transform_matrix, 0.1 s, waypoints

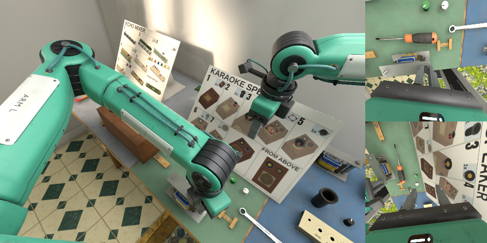R 465 -177 224, 0 -1 -100, 78 -63 0, 50. L 300 -37 92, 0 0 -100, -83 -56 0, 12. Base. Camera 134 5 592, 68 5 -73, 8 -100 0
right matrix: 0.630 0.777 -0.001 0.465 0.777 -0.630 -0.006 -0.177 -0.005 0.003 -1.000 0.224; gripper: 0.050
left matrix: 0.564 -0.826 -0.004 0.300 -0.826 -0.564 0.003 -0.037 -0.005 0.002 -1.000 0.092; gripper: 0.012
base: 0.000 0.000 0.000

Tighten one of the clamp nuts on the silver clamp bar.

right matrix: 0.631 0.776 0.004 0.465 0.776 -0.631 -0.002 -0.176 0.001 0.004 -1.000 0.224
left matrix: -0.100 -0.995 -0.003 0.301 -0.995 0.100 0.007 -0.037 -0.007 0.004 -1.000 0.092; gripper: 0.008
